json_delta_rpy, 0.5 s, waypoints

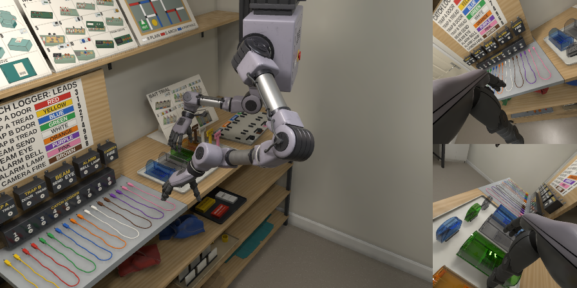R 444 -160 97, 0 0 -100, 31 95 0, 94, tips 15 -8 124, 25 101 125, 5 101 125, -16 101 122, -39 99 105. L 246 377 204, 0 0 -100, -100 0 0, 96, tips 15 12 123, 26 -105 124, 5 -106 125, -16 -106 122, -40 -102 103. Base. Camera -209 1455 1060, 25 -84 -49, -96 -28 -2

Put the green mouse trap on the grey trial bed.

{"right": {"position": {"x": 0.3, "y": -2.5, "z": -34.6}, "rotation": {"roll": 0.0, "pitch": -0.1, "yaw": 0.0}, "grip": 0.80, "thumb": {"thumb_x": 0.1, "thumb_y": 9.7, "thumb_z": 0.2}, "index": {"index_x": -1.1, "index_y": -11.2, "index_z": 0.1}, "middle": {"middle_x": 0.0, "middle_y": -10.4, "middle_z": 0.0}, "ring": {"ring_x": 1.1, "ring_y": -10.5, "ring_z": 0.0}, "little": {"little_x": 1.0, "little_y": -7.1, "little_z": 3.0}}, "left": {"position": {"x": 0.1, "y": 0.0, "z": 0.0}}, "base": {"forward": 0.0, "left": -0.1, "turn_left": 0.0}}
